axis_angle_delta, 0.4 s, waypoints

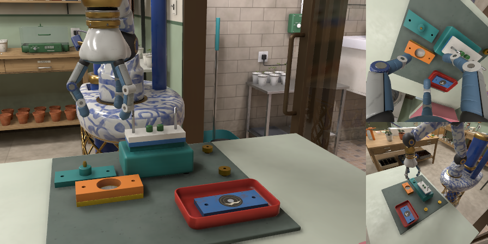R 512 -88 175, -1 1 -100, 0 100 1, 72, tips 0 -44 147, 38 22 147, -38 22 146. Base. Camera 1204 -159 365, -91 29 -30, 30 95 1

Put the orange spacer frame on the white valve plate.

position: 3.4 -4.2 -11.3; rotation: -0.31 -0.78 -0.54 0.8; gripper: 7.2; index: 0.0 0.0 0.0; middle: -0.1 0.0 0.0
base: 0.0 0.0 0.0
